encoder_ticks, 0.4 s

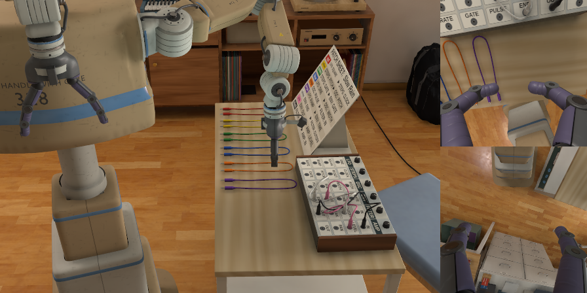R joints 142 -12 -95 79 -84 52 92, 284 11 1239, 0 0 -100, 0 100 0, 126, tips 0 -74 146, 0 74 147. L joints 66 117 -105 127 -51 -14 -107, 94 537 906, 4 3 -100, 93 -37 3, 40, tips 0 28 131, 0 -28 132. Torso joints 580. Base. Camera 1145 78 1732, -79 23 -57, 28 96 -2
3659,1911,967,2948,1096,2642,3093,126,0,-74,146,0,74,147,2801,3378,859,3493,1463,1894,828,40,0,28,131,0,-28,132,580,0,0,2048

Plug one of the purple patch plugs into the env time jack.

3661,1910,965,2944,1096,2644,3090,126,0,-74,146,0,74,147,2803,3279,621,3330,1605,2139,767,20,0,20,130,0,-16,130,579,0,0,2048
